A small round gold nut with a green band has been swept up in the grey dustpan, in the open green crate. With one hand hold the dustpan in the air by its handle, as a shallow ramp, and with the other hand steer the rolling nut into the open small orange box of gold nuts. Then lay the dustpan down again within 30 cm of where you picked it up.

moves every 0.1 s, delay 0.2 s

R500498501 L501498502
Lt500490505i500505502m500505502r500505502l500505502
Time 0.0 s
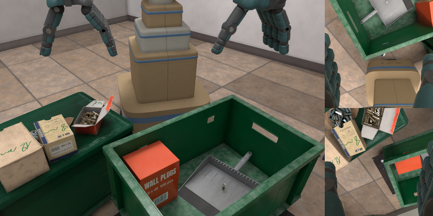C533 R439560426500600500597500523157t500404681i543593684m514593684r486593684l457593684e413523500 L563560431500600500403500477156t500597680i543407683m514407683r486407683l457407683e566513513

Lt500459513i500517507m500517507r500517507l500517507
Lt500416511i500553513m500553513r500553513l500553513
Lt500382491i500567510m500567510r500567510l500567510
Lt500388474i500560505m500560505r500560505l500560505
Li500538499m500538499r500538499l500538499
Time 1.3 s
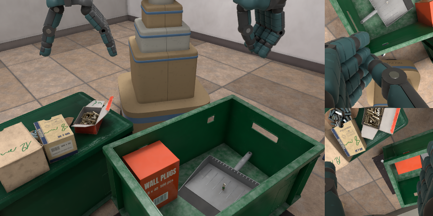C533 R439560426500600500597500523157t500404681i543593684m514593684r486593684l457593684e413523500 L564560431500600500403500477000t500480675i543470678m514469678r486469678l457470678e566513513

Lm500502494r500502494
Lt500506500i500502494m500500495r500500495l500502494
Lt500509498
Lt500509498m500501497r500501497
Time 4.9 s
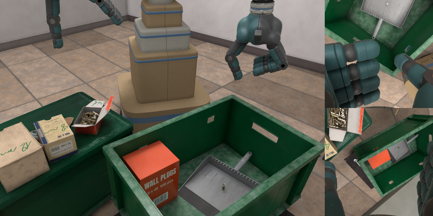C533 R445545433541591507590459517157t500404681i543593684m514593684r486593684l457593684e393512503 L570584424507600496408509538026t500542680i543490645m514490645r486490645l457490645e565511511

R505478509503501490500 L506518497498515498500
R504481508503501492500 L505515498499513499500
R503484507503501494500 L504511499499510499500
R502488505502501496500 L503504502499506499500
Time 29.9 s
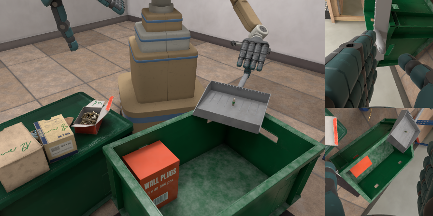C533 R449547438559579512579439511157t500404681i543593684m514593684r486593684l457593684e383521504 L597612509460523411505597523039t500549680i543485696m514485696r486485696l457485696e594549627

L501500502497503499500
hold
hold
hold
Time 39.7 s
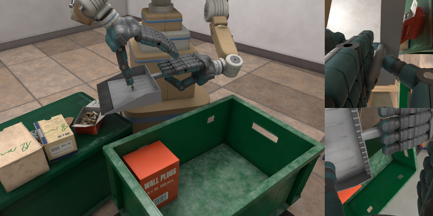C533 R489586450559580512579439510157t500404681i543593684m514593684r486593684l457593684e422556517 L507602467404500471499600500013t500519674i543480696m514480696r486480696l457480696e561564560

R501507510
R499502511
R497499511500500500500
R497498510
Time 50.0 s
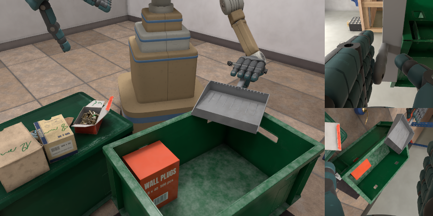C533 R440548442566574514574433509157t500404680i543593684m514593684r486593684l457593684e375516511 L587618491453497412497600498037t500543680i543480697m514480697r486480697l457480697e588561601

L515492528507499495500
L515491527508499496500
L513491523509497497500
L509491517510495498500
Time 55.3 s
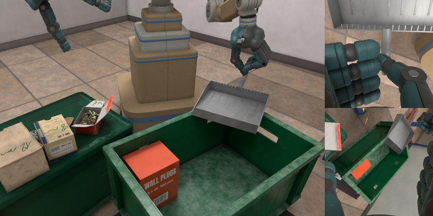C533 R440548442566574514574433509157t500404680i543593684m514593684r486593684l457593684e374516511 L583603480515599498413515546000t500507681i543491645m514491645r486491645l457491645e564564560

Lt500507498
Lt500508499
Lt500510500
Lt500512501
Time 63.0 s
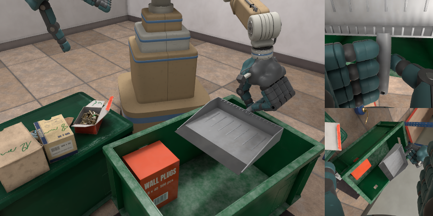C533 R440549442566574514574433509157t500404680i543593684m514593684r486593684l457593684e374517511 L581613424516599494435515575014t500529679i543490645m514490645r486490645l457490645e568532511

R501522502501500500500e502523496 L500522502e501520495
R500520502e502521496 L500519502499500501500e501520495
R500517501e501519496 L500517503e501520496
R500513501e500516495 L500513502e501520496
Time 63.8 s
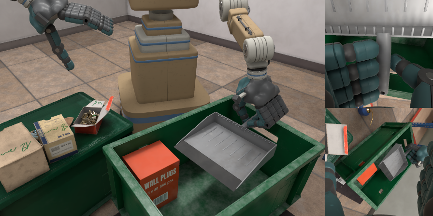C533 R440566442566574515574433508157t500404680i543593684m514593684r486593684l457593684e371530511 L581630425515599494435515575014t500529679i543490645m514490645r486490645l457490645e569553511

R501515501e499517495 L501514501e502522496
R500517501e499518496 L501517501e502524496
R500518502e499518496 L500518501e501525497
R500519502e499518496 L500518502e501525497
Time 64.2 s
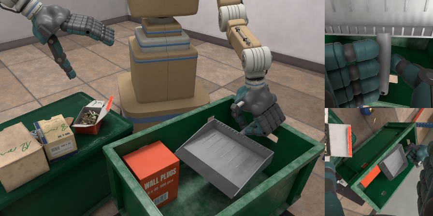C533 R440574442566574515574433508157t500404680i543593684m514593684r486593684l457593684e369534511 L581638425515599495435514575014t500529679i543490645m514490645r486490645l457490645e569564511

R500517502e499517496 L500516501e501524497
R500516501e499516495 L500516501e502524497
R500516501e499515495 L500516501e502525497
R500517501e498514495 L501516501e502525497
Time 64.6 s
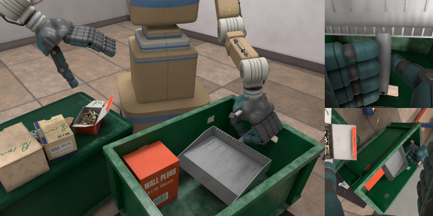C533 R440583442566574515574433508157t500404680i543593684m514593684r486593684l457593684e367539510 L581647425515599495435514575014t500529679i543490645m514490645r486490645l457490645e570576512

R500517502e498513496 L501516500e502525497
R500515502499500500500e497509496 L500513499498500501500e502526497
R500508501e497504495 L500507500e502523497
Re499504496 L500501499e501512496
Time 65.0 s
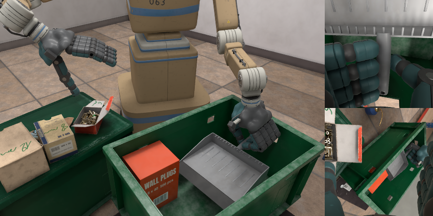C533 R440592442566574515574433508157t500404680i543593684m514593684r486593684l457593684e365540510 L581655425515599495435514575014t500529679i543490645m514490645r486490645l457490645e570589512

L500498500
hold
hold
L500500501
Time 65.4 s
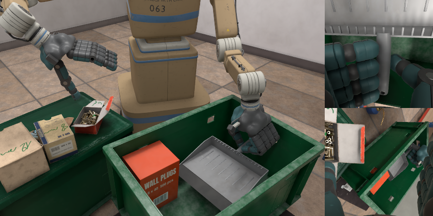C533 R440593442566574514574433509157t500404680i543593684m514593684r486593684l457593684e364538509 L581656424515599494435515574014t500529679i543490645m514490645r486490645l457490645e571592512

hold
L500500501
L500504501
L500511501
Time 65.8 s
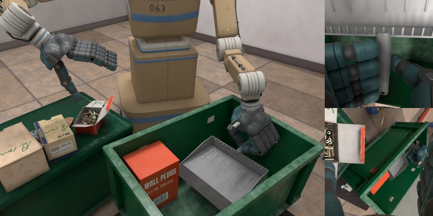C533 R440593442566574515574433509157t500404680i543593684m514593684r486593684l457593684e364538509 L581656424515599494435515574014t500529679i543490645m514490645r486490645l457490645e571592512

L500519501
L500525501
L500530501
L499529501
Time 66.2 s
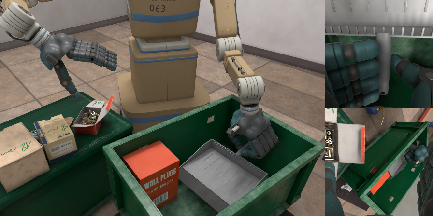C533 R440593442566574514574433509157t500404680i543593684m514593684r486593684l457593684e364538509 L581664424515599494435514574014t500529679i543490645m514490645r486490645l457490645e570592511

L500526502499501501500
L500520501
L500513501
L500508502
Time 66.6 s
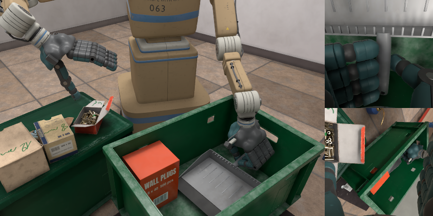C533 R440593442566574514574433509157t500404680i543593684m514593684r486593684l457593684e364538509 L581677424515599495435514575014t500529679i543490645m514490645r486490645l457490645e569590508

L500503501
L500500501
hold
hold
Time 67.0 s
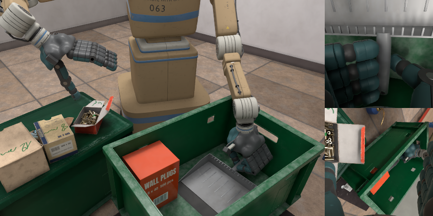C533 R440593442566574515574433509157t500404680i543593684m514593684r486593684l457593684e364538509 L581681424515599495435514575014t500529679i543490645m514490645r486490645l457490645e569589507

Lt500515501i500500499m500500499r500500499l500499500
Lt500516501i500500499m500500499r500499500l500499500
L500498501t500517502i500500501m500500501r500500501l500500501
L501499502500500500500t500516501i500500501m500500501r500500501l500500501
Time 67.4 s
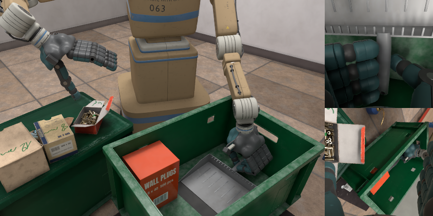C533 R440593442566574515574433509157t500404680i543593684m514593684r486593684l457593684e364538509 L581681424515599494435514575020t500536679i543490645m514490645r486490645l457490645e569589508

Lt500513500
Lt500508500
Lt500504500
hold
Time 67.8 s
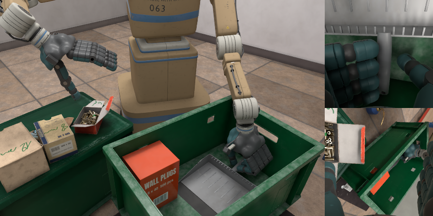C533 R440593442566574515574433509157t500404680i543593684m514593684r486593684l457593684e364538509 L581681424515599494435514575035t500550680i543489646m514489646r486489646l457489646e569589507

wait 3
L500498502
hold
hold
L499495502
L498492502
L498488501
L497484502
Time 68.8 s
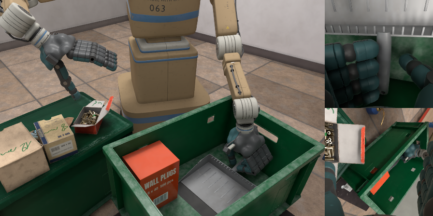C533 R440593442566574515574433509157t500404680i543593684m514593684r486593684l457593684e364538509 L580680424515599494435514575036t500551680i543489646m514489646r486489646l457489646e569590508

L496478501
L495474500
L493469499
L492466498501500500500
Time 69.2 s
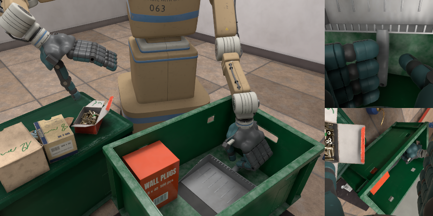C533 R440593442566574515574433509157t500404680i543593684m514593684r486593684l457593684e364538509 L579673424515599494435515575036t500551680i543490646m514490646r486490646l457490646e569592511

L491462496
L491460495
L492463495
L493468496
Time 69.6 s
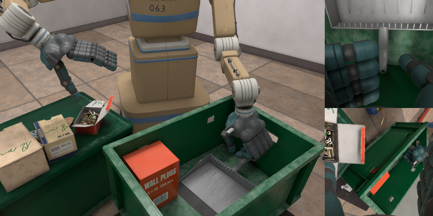C533 R440593442566574515574433509157t500404680i543593684m514593684r486593684l457593684e364538509 L576658423515599494435515575036t500551680i543490646m514490646r486490646l457490646e567591510

L495477497
L497485498
L499493500
hold
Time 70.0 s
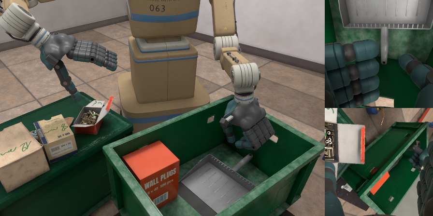C533 R440593442566574515574433509157t500404680i543593684m514593684r486593684l457593684e364538509 L573647421515599494435514575036t500551680i543490646m514490646r486490646l457490646e566589508

L500498501
hold
hold
hold
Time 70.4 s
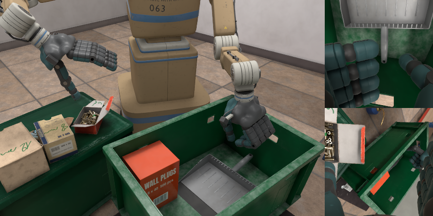C533 R440593442566574515574433509157t500404680i543593684m514593684r486593684l457593684e364538509 L573646421515599494435514575036t500551680i543490646m514490646r486490646l457490646e566589507

hold
hold
hold
hold
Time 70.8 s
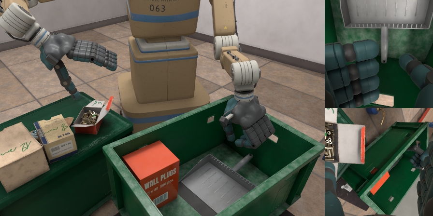C533 R440593442566574515574433509157t500404680i543593684m514593684r486593684l457593684e364538509 L573646421515599494435514575036t500551680i543490646m514490646r486490646l457490646e566589507

hold
hold
hold
hold
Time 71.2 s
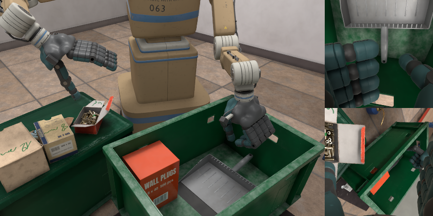C533 R440593442566574515574433509157t500404680i543593684m514593684r486593684l457593684e364538509 L573646421515599494435514575036t500551680i543490646m514490646r486490646l457490646e566589507

done
